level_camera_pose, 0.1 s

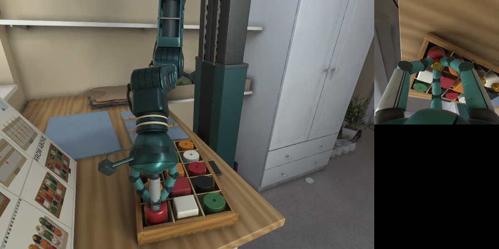R -60 341 355, 0 100 0, -16 0 99, 17, tips 0 -17 152, 14 8 153, -14 8 152. Base. Camera 1179, 1 42 91, 100 -3 0
R485585339500600500484500599017t500500500i500500500m500500500 B500500500

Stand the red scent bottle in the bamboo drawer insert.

R485586339500600500483500599002t500508496i489492494m511494494
